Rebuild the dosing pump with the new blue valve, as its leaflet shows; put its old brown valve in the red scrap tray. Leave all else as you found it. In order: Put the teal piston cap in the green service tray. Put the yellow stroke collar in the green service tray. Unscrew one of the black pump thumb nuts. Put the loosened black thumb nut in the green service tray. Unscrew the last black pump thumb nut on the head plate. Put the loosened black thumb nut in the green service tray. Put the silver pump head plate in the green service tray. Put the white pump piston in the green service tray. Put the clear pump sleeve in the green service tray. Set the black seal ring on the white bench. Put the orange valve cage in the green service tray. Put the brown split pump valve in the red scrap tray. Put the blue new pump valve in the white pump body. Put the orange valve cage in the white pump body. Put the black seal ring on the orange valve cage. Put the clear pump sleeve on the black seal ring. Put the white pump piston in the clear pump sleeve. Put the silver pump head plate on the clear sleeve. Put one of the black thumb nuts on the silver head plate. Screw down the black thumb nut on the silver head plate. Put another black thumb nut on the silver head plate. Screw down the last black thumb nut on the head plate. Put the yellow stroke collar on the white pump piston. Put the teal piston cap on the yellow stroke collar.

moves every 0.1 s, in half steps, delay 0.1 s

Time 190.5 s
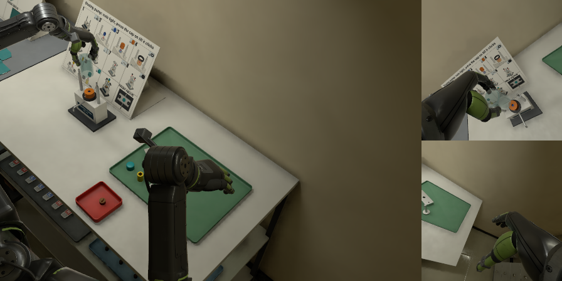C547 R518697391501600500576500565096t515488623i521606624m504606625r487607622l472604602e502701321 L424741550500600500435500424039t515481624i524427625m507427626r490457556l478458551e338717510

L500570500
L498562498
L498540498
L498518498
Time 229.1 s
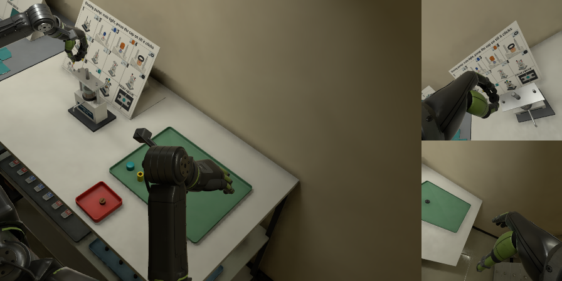C547 R518697391501600500576500565096t515488623i521606624m504606625r487607622l472604602e502701321 L416741558500600500448500414019t515470624i524436625m506435625r490457556l478458551e335717509

L498512498
L498526498
L498530498
L498526498e494500499
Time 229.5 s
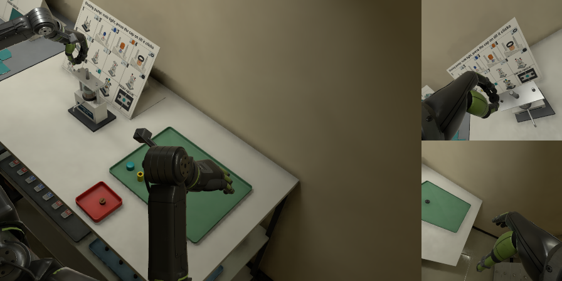C547 R518697391501600500576500565096t515488623i521606624m504606625r487607622l472604602e502701321 L416747558500600500448500414019t515470624i524436625m506435625r490457556l478458551e333718508

L498514498
L498502498
hold
hold
L500498498
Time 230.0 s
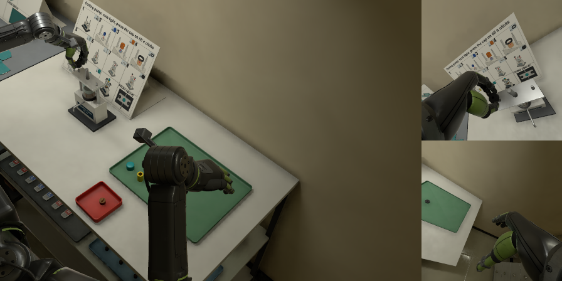C547 R518697391501600500576500565096t515488623i521606624m504606625r487607622l472604602e502701321 L415749558500600500448500414019t515470624i524436625m506435625r490457556l478458551e333718508

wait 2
L500506498
L500512500
L498514500
L498510498
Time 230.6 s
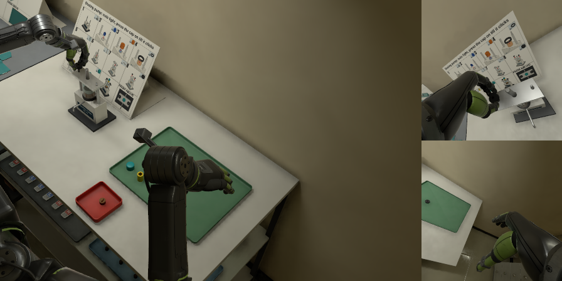C547 R518697391501600500576500565096t515488623i521606624m504606625r487607622l472604602e502701321 L415751558500600500448500414019t515470624i524436625m506435625r490457556l478458551e332719508

L498506498
hold
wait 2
L500500498
L500502498
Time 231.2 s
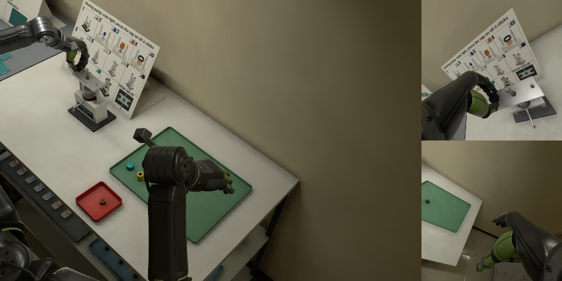C547 R518697391501600500576500565096t515488623i521606624m504606625r487607622l472604602e502701321 L415752558500600500448500414019t515470624i524436625m506435625r490457556l478458551e332719508

L500504498
L500504498
L498502498
hold
